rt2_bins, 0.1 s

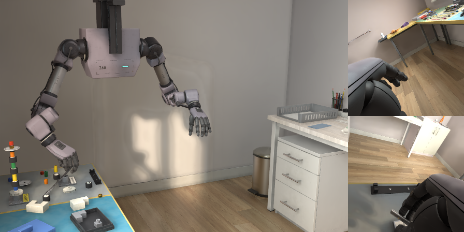R 476 -325 804, -16 13 -98, 65 76 0, 14, tips 15 32 124, 22 62 125, 5 62 125, -11 40 66, -27 37 60. L 402 307 862, 21 -17 -96, -97 4 -22, 96, tips 15 12 123, 26 -105 124, 5 -106 125, -16 -106 122, -40 -102 103. Base. Camera 2037 -574 1379, -88 41 -22, 42 91 0

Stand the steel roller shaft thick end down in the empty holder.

0 131 125 129 128 128 128 216 128 128 128 128 128 128 128 128 128 128 128 128 128 128 128 128 128 128 128 128 128 0 128 128 128 128 128 128 128 128 128 128 128 128 128 128 128 128 128 128
